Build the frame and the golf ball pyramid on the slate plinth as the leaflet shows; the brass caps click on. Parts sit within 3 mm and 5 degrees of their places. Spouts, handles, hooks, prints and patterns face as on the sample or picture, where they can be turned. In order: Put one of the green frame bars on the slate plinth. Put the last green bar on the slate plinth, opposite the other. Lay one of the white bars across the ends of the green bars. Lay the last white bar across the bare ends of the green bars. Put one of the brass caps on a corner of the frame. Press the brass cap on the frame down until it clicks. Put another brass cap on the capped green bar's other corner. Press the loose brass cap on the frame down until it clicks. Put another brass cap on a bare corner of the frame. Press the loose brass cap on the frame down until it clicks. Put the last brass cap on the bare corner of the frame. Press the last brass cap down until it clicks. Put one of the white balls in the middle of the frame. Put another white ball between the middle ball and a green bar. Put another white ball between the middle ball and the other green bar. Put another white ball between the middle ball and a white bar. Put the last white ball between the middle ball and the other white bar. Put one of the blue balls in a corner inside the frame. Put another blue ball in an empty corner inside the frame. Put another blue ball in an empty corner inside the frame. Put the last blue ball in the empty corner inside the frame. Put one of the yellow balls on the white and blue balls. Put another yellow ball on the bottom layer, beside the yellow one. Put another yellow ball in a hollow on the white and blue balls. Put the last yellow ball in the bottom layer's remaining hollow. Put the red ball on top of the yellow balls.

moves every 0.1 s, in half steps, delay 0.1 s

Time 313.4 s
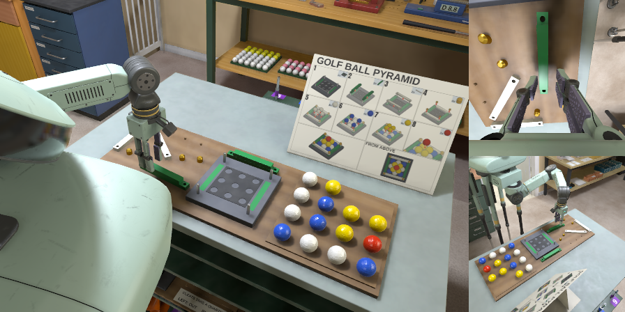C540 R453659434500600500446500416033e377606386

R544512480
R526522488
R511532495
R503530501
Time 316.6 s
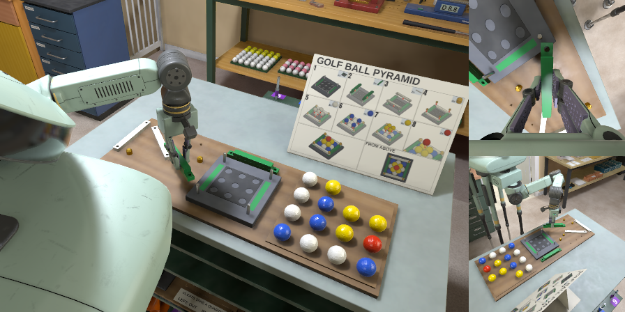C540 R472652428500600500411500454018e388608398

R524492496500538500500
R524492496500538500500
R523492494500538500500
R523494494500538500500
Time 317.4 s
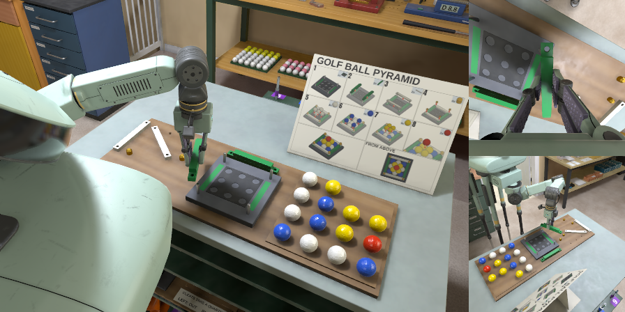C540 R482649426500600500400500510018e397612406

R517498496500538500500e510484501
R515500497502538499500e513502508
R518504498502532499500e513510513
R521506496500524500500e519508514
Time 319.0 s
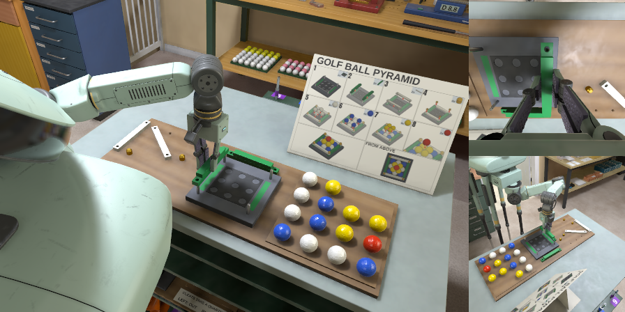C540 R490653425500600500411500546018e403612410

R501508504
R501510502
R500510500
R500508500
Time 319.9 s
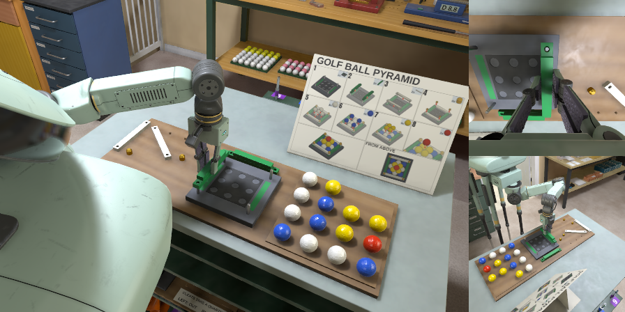C540 R490656426500600500411500546018e403613410

R500506500
R500514500
R500524500
R500526500
R500524500
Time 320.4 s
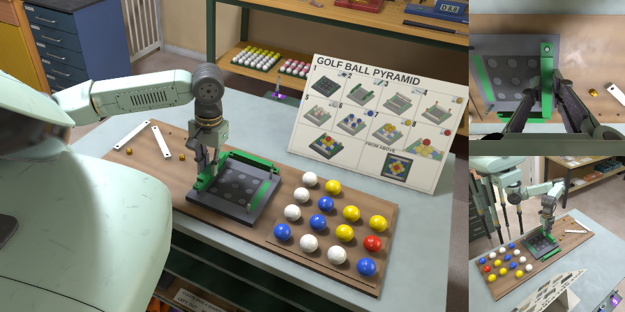C540 R490659426500600500411500546018e403615410

R500518500502500499515
hold
hold
hold
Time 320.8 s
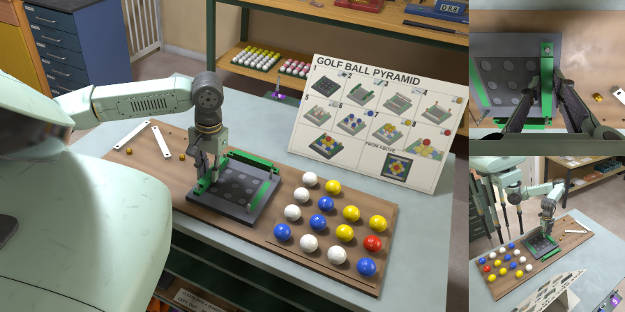C540 R490663426500600501411500546025e402617411

hold
R500488500
R501476502
R508464504
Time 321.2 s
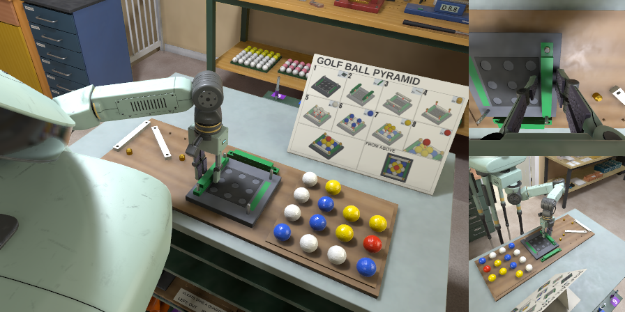C540 R490662426500600501411500546033e402616411

R516460509
R519470511498492501500
R521484513498480501500
R521492513500470500500
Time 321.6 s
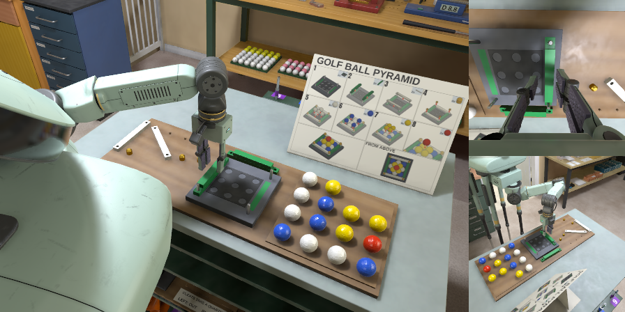C540 R493655427500600500410500544033e406613411

R522494512500464500500
R522496512500462500500
R523498513502462499500
R523498513502462499500
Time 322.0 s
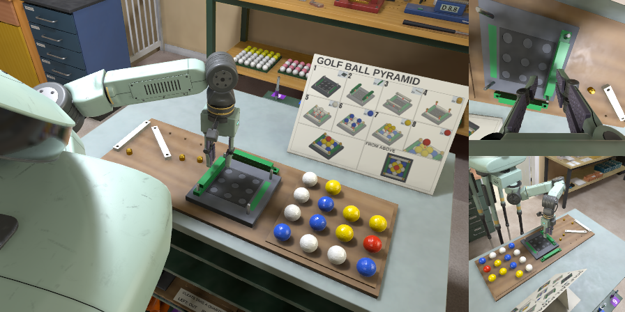C540 R497653430500600500402500520033e411609412

R524498515500462500500
R527498516500464500500
R527500516500462500500
R527500516500462500500
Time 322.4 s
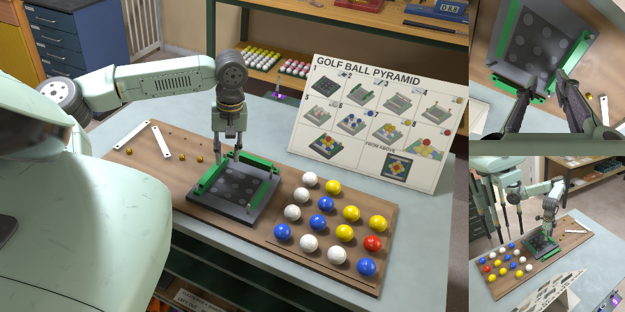C540 R503653433500600500400500492033e416606413

R528500517500462500500
R528500517502462499500
R527500516502462499500
R527500516500462500500e526508509
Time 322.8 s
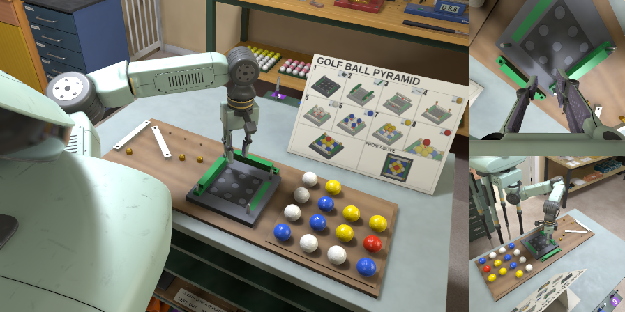C540 R509653437499600500407499463033e422604414

R526502514500462500500e528518513
R523504513500464500500
R521504513502462499500
R521502513502462499500
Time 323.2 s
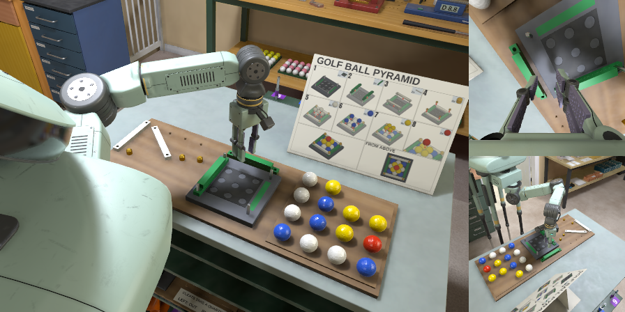C540 R514654440499600499421499439033e429605416

R521504513500462500500
R519506511500464500500
R518506509500464500500
R522510512502476499500
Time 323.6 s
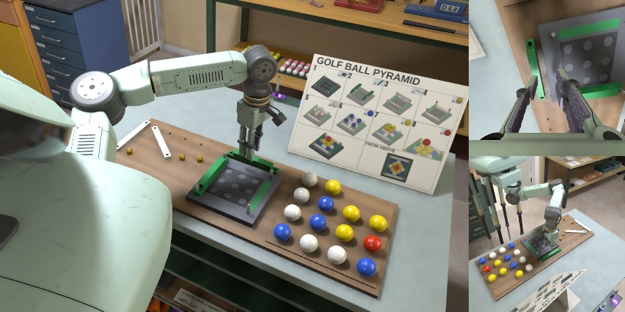C540 R519654443500600500441499419033e433604416

R527518516502488499500
R523522513
R513522508
R507514503500500500500
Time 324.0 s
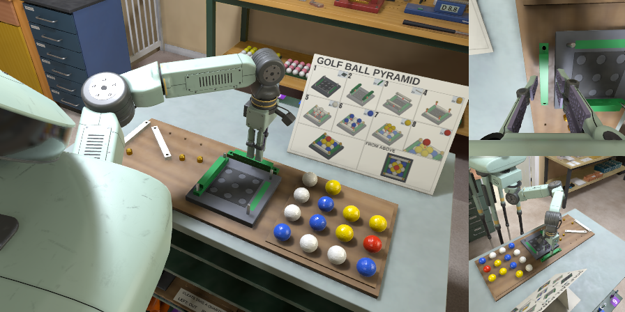C540 R524658445500600500452500412033e438606417

R503506501
hold
hold
hold
hold
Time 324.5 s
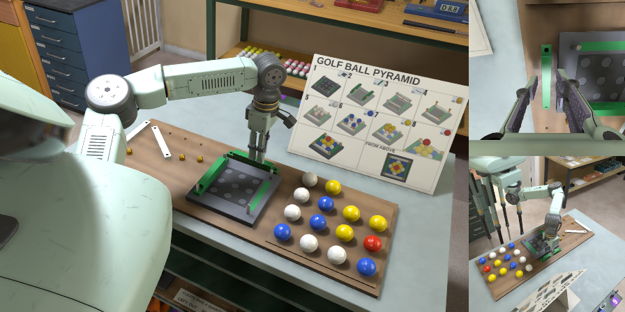C540 R525660446500600500452500412033e439607418

hold
R500510500
R500520500
R500526500
R501522502
R501512502
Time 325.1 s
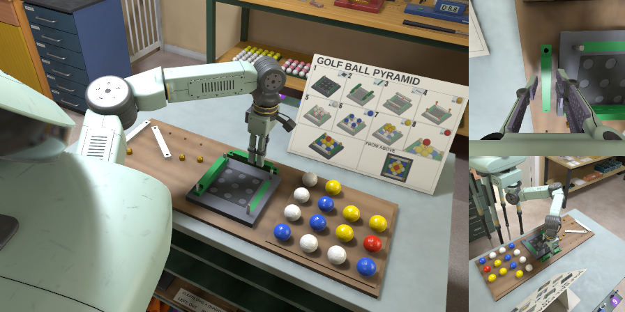C540 R525663446500600500452500412033e439608418

R502504499
hold
R500500500500500500467
hold
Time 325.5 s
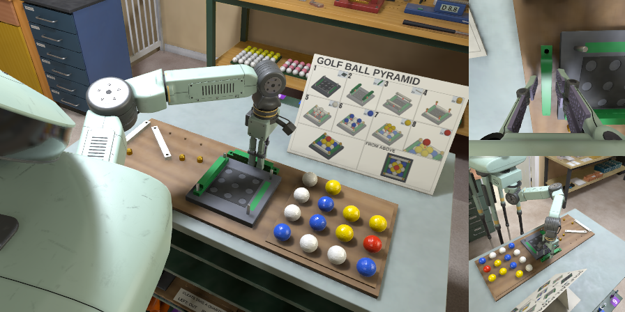C540 R525665446500600500452500412033e439609418

hold
hold
hold
hold
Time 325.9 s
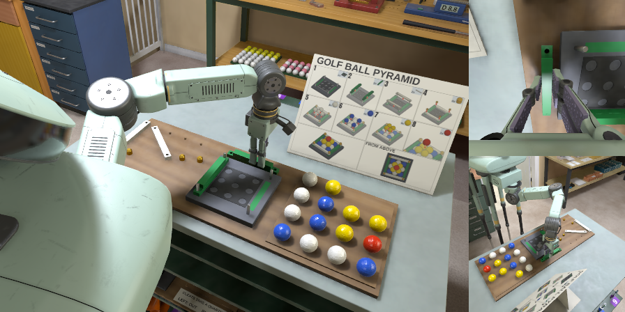C540 R525665446500600500452500412018e439609418

hold
hold
hold
hold
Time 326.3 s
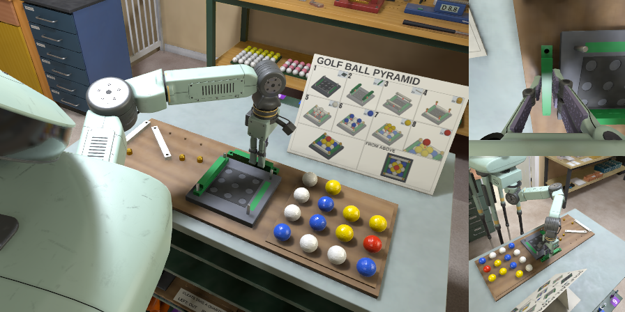C540 R525665446500600500452500412018e439609418

R500492500
R500480500
R499460496
R499438488
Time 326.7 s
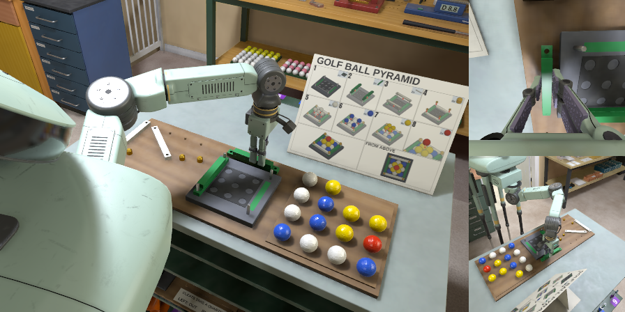C540 R525663446500600500452500412018e439608418

R501436483500496500500
R502450482500490500500
R501468483500482500500e501486494
R500480486500470500500e499504503
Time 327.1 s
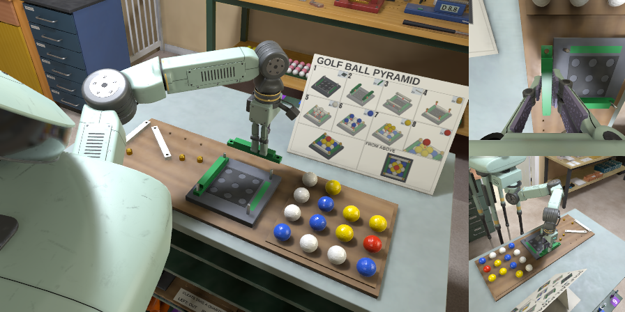C540 R525651443500600500455500411018e439602416

R500486486500462500500e498504501
R501488483500460500500
R501490483500462500500
R501490483500460500500
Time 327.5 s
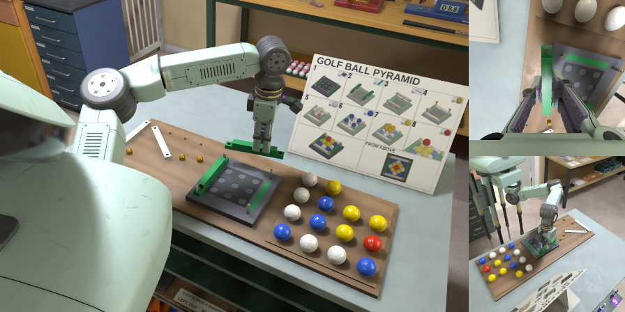C540 R525647439500600500479500402018e439602415

R499492481498460501500e498506504
R500494478498462501500e497512507
R502496477500460500500e497500499
R500496478500460500500e496488493
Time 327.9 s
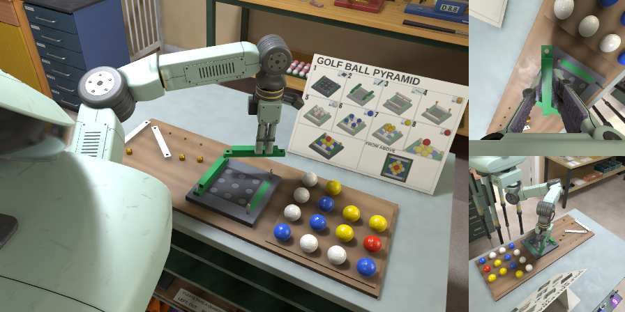C540 R525645435500600500508500400018e438601415

R501496476500460500500e496496498
R502498477500460500500e498510504
R500502478500462500500e498508504
R500502478498460501500
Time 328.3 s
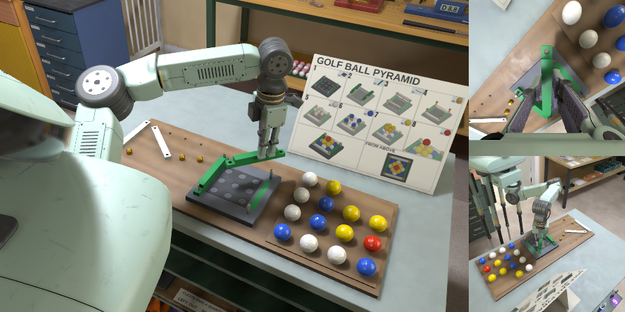C540 R525645430500600500537500407018e438601415

R500500478498460501500
R501500480500460500500e498504501
R501502483500462500500e497516507
R501504483500460500500e497506502
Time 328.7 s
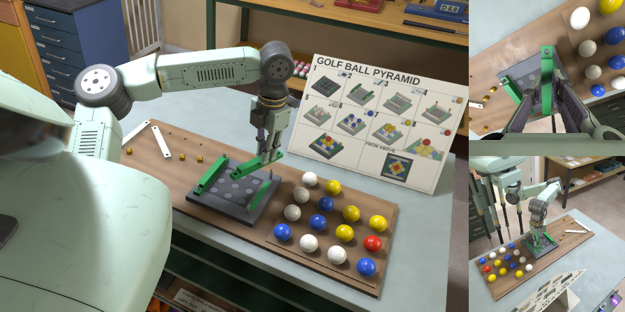C540 R525645425500600500563500422018e437600415

R502502484500460500500
R500502486500460500500
R499506484500466500500e499512506
R500512478500478500500e499528513
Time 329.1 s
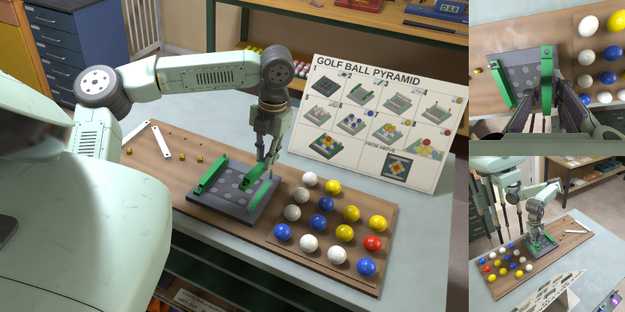C540 R525646422500600500583500444018e437600414

R502520477500488500500e498518508
R501522483
R501518490
R501510497
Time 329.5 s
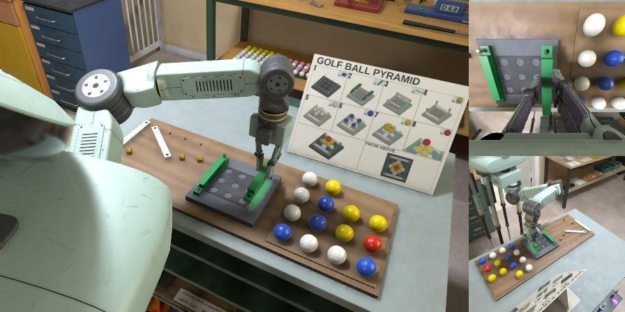C540 R525649418500600500589500454018e436603416

R500504500
hold
hold
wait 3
R500506500
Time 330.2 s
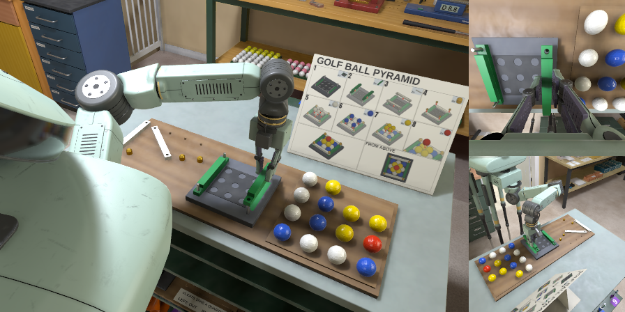C540 R525651417500600500589500454018e436604416

R501510502
R501514502499498498500
R502512499
R500508500500500500500
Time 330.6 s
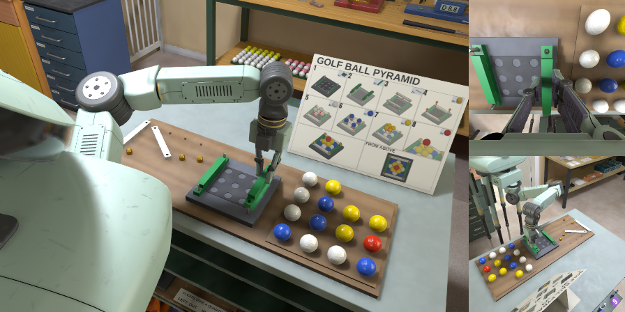C540 R526653417500600500589499455018e436605417

hold
hold
R500506500
R500514500
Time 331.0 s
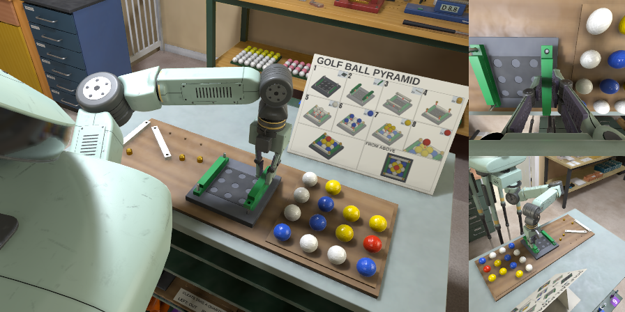C540 R526654418500600500589500454018e436605417

R500522500
R500526500
R500524500
R500518500500500500515
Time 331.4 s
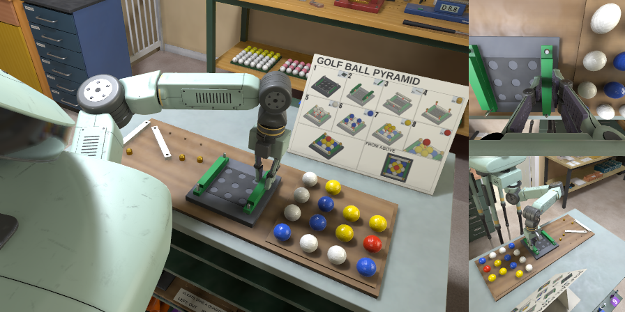C540 R526659418500600500589500454018e436607418

R500510500
hold
hold
hold
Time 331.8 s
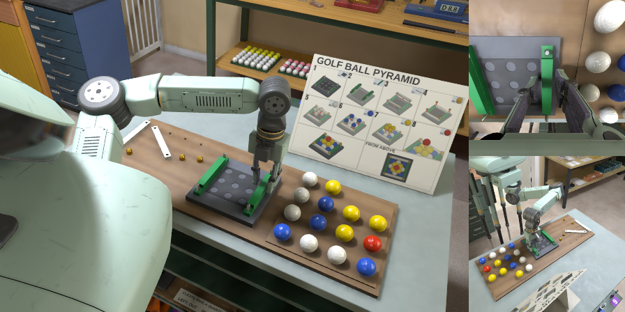C540 R526661418500600500589500454033e436608418

hold
R500498500
R500488500
R495478503
R478472514
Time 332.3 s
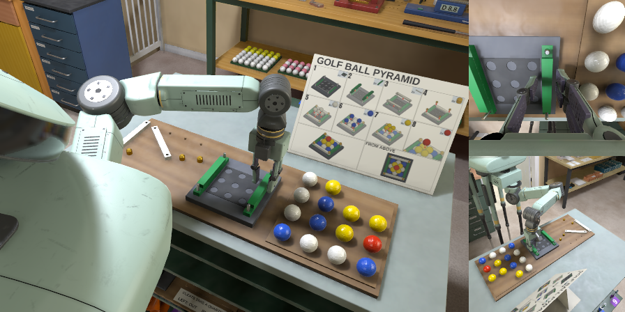C540 R526659418500600500589500454033e436608418

R457472529
R432478545
R417484555
R408490561
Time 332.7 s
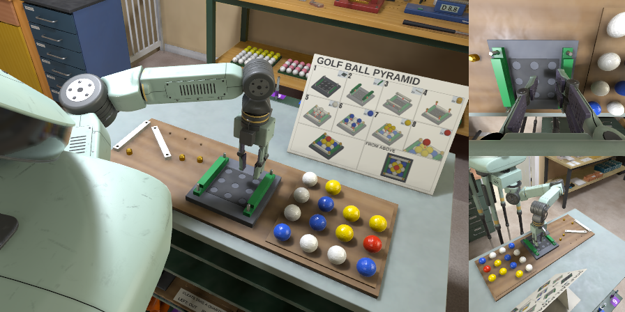C540 R515654425500600500589500454033e428606416

R405494563
R408498561e433518482
R408498561501498502500e437520482
R405500563
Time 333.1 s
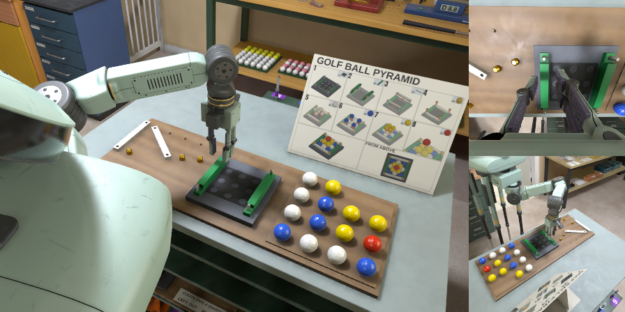C540 R495652438501600500589499454033e412609412

R408500561
R405502563
R409502563
R409504563500498500500
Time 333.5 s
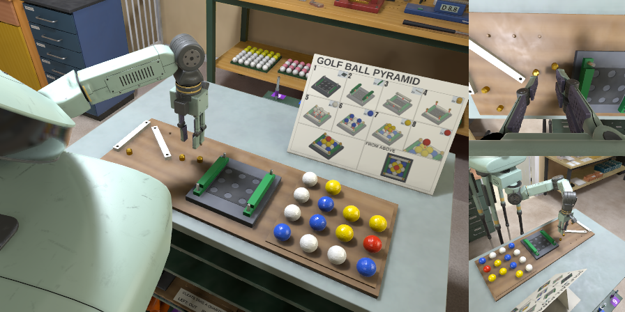C540 R474652452500600500589500455033e399612408

R407504562
R408506561e473488477
R408508561e480482480
R408508561
